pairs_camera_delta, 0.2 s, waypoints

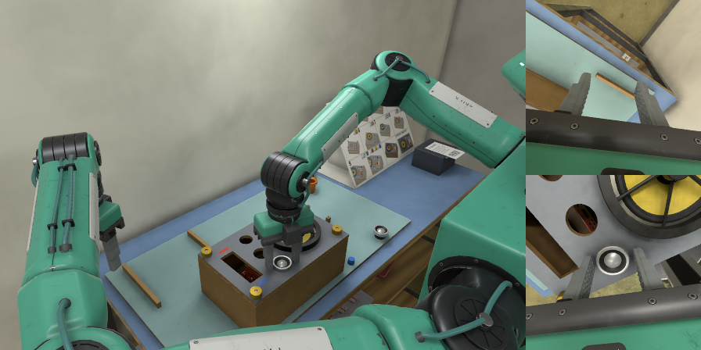R 41 178 817, 0 86 51, 92 -20 34, 50. L -296 151 709, 0 86 52, -92 -20 33, 56. Base. Camera 716, 0 -86 -51

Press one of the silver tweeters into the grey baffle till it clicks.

R: position x=+0 y=-3 z=-3 rotation rx=-0.1 ry=+0.2 rz=-0.1 grip=-2 | L: position x=+0 y=+0 z=+0 rotation rx=+0.1 ry=+0.0 rz=+0.0 | base forward=+0 left=+0 turn_left=+0.0
